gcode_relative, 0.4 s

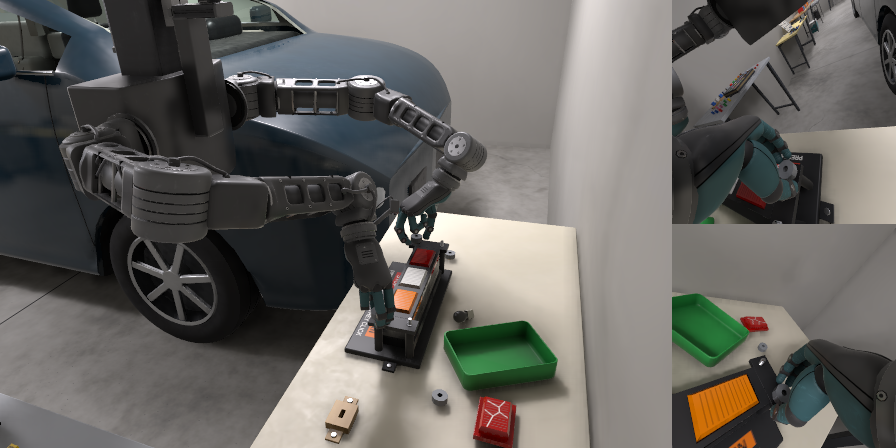R 541 -169 960, 1 0 -100, 55 -83 0, 32, tips 15 24 125, 25 68 125, 7 73 126, -10 42 58. L 540 130 963, 0 0 -100, 80 60 0, 33, tips 15 -23 124, 24 -70 126, 7 -71 126, -10 -42 58. Base. Camera 770 -865 1517, -36 82 -45, 93 37 -6

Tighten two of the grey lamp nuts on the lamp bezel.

T1 G91 G1 X0.5 Y0.3 Z0.6 A-0.5 B0.2 C45.2 S34.4
T1 M100 (thumb) -0.1 1.0 0.0
T1 M100 (index) -1.1 -0.3 0.0
T1 M100 (middle) 0.0 -1.9 -0.8
T1 M100 (ring) 0.1 -1.7 4.5
T2 G91 G1 X0.2 Y-0.5 Z0.4 A0.5 B-0.4 C44.0 S34.5
T2 M100 (thumb) -0.3 -1.1 0.0
T2 M100 (index) 0.0 1.7 0.0
T2 M100 (ring) 0.0 1.2 3.6
